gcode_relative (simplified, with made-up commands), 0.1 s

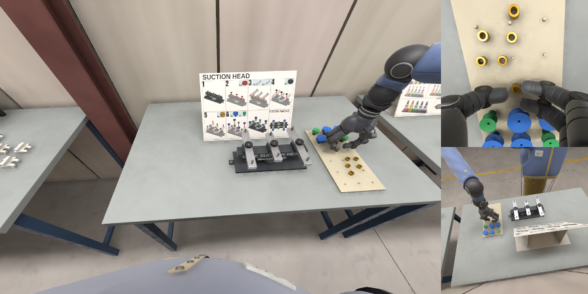R 678 -441 34, -1 -1 -100, -6 100 -1, 17, tips 0 -21 159, 15 19 160, -15 19 160. Base. Camera 132 5 576, 65 11 -75, 16 -99 -1

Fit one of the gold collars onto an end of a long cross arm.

G91 G1 X0.1 Y-0.1 Z-5.9 A0.0 B0.0 C0.0 S17.0
